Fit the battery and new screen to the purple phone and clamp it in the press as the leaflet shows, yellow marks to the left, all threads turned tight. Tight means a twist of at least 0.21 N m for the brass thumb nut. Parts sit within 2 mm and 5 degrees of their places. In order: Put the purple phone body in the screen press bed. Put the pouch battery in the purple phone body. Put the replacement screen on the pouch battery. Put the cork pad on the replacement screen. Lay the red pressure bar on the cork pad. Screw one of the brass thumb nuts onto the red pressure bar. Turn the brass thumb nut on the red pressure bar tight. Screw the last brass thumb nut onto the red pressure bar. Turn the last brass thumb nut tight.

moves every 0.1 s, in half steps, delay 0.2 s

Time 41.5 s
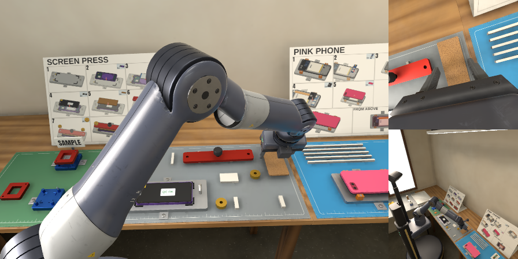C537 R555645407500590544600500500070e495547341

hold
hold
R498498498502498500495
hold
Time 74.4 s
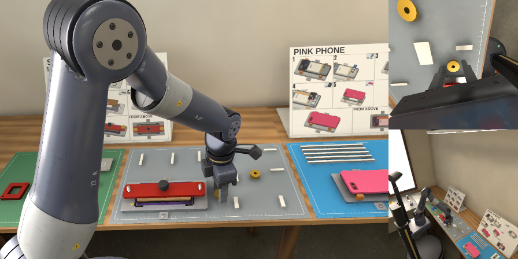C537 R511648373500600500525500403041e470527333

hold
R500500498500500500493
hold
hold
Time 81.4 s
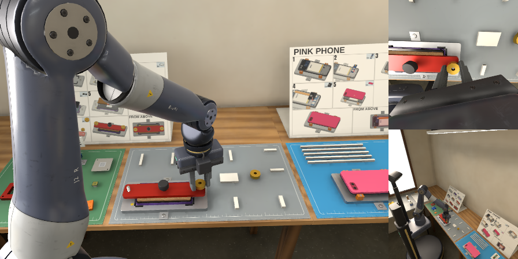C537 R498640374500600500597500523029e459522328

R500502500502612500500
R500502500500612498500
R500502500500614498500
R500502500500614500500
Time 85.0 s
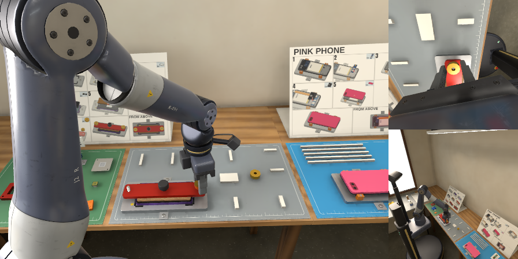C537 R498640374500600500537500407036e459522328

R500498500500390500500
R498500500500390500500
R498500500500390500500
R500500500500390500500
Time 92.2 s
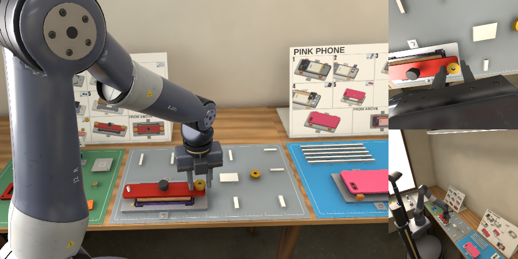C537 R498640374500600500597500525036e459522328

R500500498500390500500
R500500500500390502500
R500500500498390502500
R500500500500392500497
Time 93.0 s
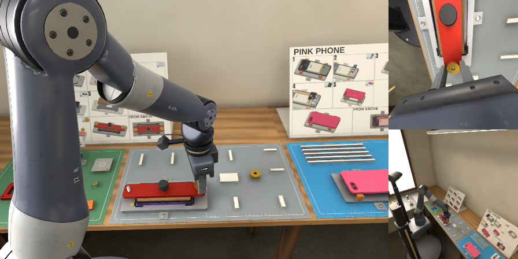C537 R498640374500600500467500595033e459522328

R500500498500538500500
R500500500500588500500
R500500500500608500500
R500500500500610498500
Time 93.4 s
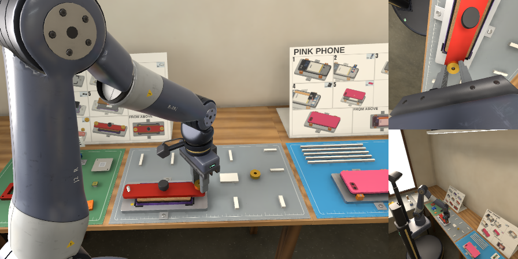C537 R498640374500600500451500587027e459522328

R500500500500612498500
R500500500500612498500
R500500500500610498500
R500500500500612498500
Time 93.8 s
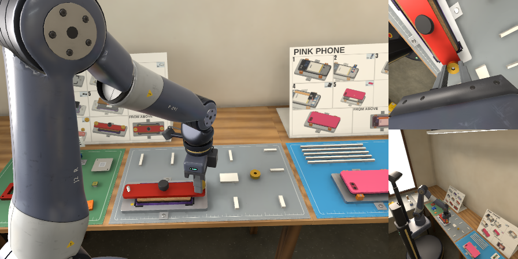C537 R498640374500600500531500595027e459522328

R500500498500612500500
R500500498500612500500
R500500498500612498500
R500500498500612498500
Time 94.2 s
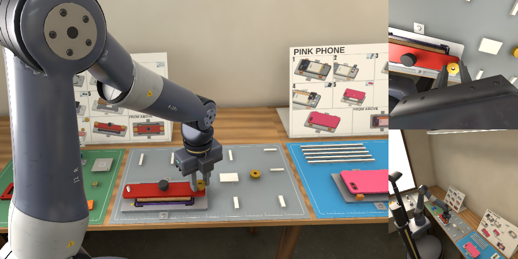C537 R498640374500600500587500550027e459522328

R500500498500612498500
R500500498500610500500
R500500498500610500500
R500500498500612498500
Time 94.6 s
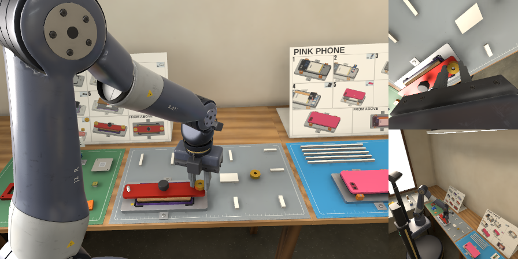C537 R498640374500600500591500459027e459522328

R500500498500612498500
R500500498500614498500
R500500500500610500500
R500500500500612500500
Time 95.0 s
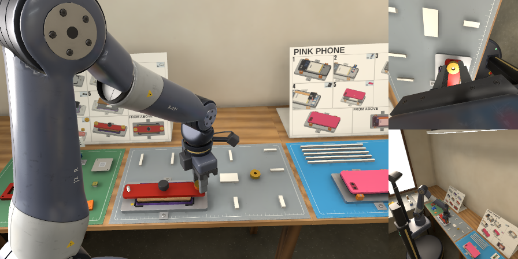C537 R498640374500600500531500405027e459522328

R500500500500612500500
R500500500500612498500
R500500500500610498500
R500500500500612500500
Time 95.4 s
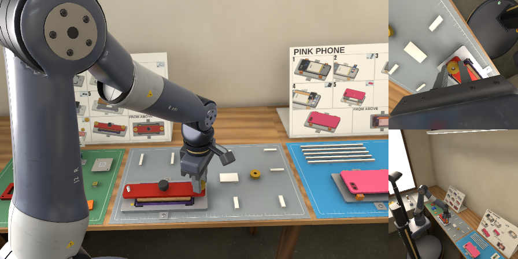C537 R498640374500600500450500413027e459522328

R500500500500612500500
R500500500500612498500
R500500500500612498500
R500500500500604498500
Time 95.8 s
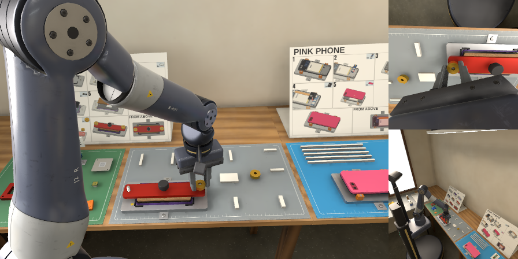C537 R498640374500600500405500468027e459522328

R500500500500564500500
R500500500500524500500
hold
hold
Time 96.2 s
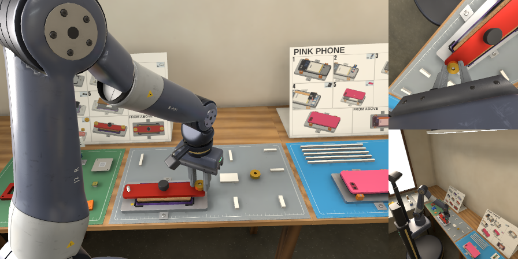C537 R498640374500600500411500546027e459522328

R500500500500496500510
R500500500500486500509
R500500500500448500500
R500500498500410500500
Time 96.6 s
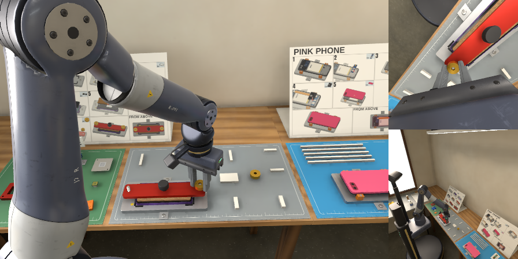C537 R498640374500600500412500548027e459522328

R500500498500394500500
R500500500500392500500
R498500500500388502500
R500500500500388502500
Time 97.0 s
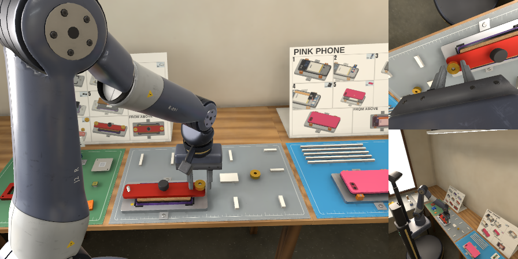C537 R498640374500600500400500493036e459522328

R500498500500390500500
R500498500500390500500
R500500498500390502500
R500500498500390502500
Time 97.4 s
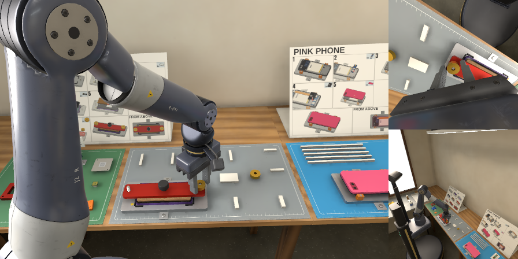C537 R498640374500600500438500422036e459522328

R500500500500388500500
R500498500500388500500
R500500500500390502500
R500500500500392502500
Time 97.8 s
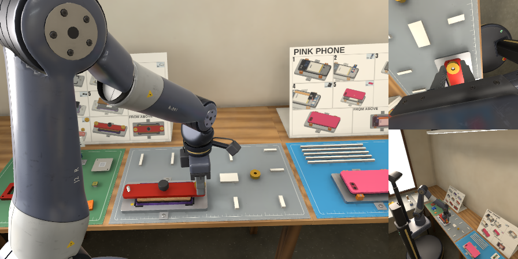C537 R498640374500600500516500401036e459522328

R500500500500392500500
R498498498500390500500
R498498498500390500500
R500500500500390500500
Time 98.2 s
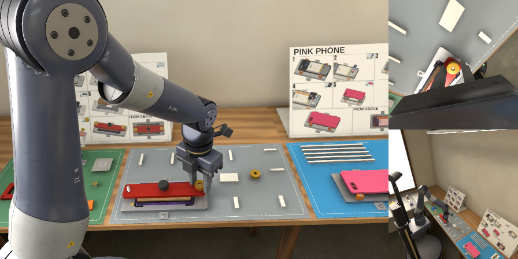C537 R498640374500600500584500445036e459522328

R500500500500388500500
R500500500500390502500
R500498500500388502500
R500500500500392500500
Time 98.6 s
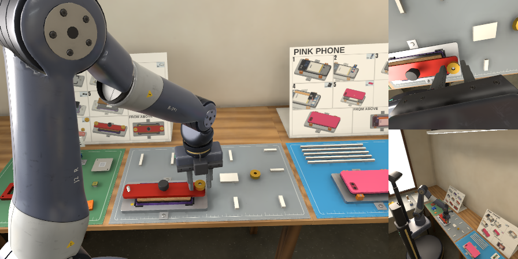C537 R498640374500600500597500524036e459522328

R500500498500392500500
R500500498500390500500
R500498500500388500500
R500498500500390500497
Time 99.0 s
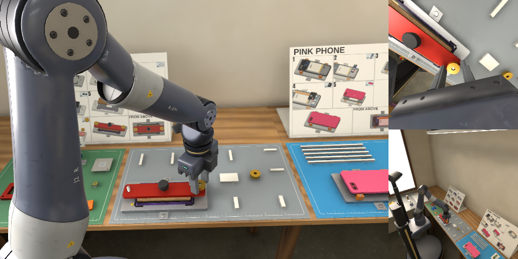C537 R498640374500600500557500582036e459522328

R500500500500392500500
R500500500500396502493
R500500500500432502500
R500498500500480500493
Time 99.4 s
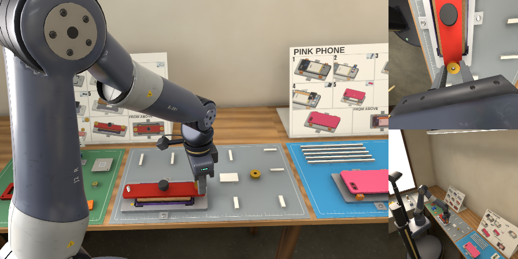C537 R498640374500600500477500597033e459522328

R500498500500538498500
R500498500500588498500
R500500498500610500500
R500500498500610500500
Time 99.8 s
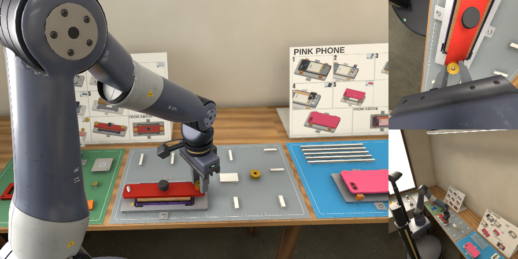C537 R498640374500600500451500587027e459522328

R500500498500610498500
R500500498500612498500
R500500498500612498500
R500500498500610500500
